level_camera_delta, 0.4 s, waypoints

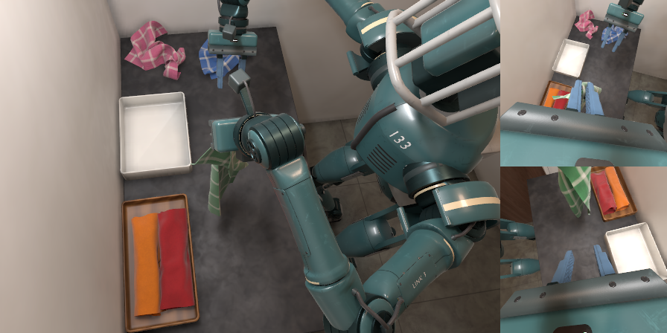R -3 783 584, -3 79 -61, -99 -11 -9, 38. L -3 614 361, -31 77 55, 95 19 26, 9. Camera 1063, 5 91 42, 100 -6 0

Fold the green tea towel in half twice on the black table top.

R500500500 L495498496484507515496
